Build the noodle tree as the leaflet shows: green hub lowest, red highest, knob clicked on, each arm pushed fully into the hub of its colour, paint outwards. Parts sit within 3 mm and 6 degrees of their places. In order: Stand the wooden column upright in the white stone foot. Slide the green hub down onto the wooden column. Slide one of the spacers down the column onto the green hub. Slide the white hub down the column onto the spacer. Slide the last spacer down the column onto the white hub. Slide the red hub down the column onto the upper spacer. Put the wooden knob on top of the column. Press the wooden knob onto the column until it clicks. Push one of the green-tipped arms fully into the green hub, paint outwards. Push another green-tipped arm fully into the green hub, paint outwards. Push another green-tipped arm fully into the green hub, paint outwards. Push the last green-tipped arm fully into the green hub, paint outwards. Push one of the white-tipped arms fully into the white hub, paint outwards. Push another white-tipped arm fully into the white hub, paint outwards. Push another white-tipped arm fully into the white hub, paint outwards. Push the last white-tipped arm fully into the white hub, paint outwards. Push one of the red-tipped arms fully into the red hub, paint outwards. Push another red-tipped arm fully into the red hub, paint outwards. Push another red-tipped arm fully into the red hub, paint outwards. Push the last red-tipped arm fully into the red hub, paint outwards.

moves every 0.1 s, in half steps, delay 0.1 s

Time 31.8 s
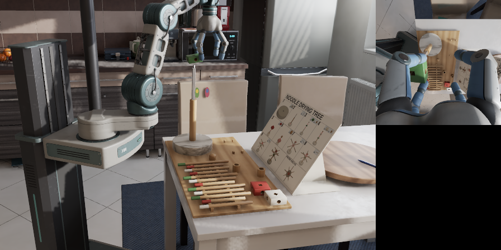C520 R518571646500600500583500444092t500450658i562500657m500561657r448500659e475530594

hold
hold
hold
hold
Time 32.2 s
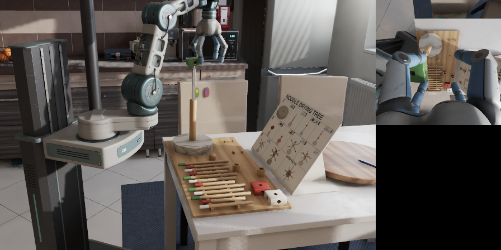C520 R518572646501600500583499444092t500450658i562500657m500561657r448500659e475530594

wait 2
R504500501
hold
R503500500
hold
R503502500
hold
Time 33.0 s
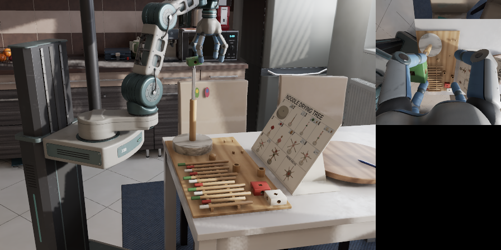C520 R518572646501600500583499444092t500450658i562500657m500561657r448500659e475530594

R501502498
R500500497
R501504496
R502510497
R503512500
